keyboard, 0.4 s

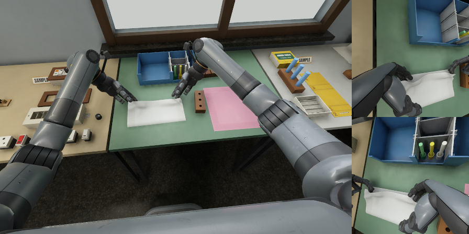R 4 518 477, -56 42 -71, -9 82 56, 64, tips 17 6 124, 27 87 125, 6 87 125, -13 40 66. L -190 522 444, 75 42 -52, 8 -83 -56, 64, tips 16 -6 123, 27 -87 125, 6 -87 125, -13 -40 67. Base. Camera 1362, 0 83 56, 100 0 0

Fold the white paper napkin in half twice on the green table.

R> d33 r23 w11 i9 q11 L> d6 r27 s1 i7 e1 j11 x1
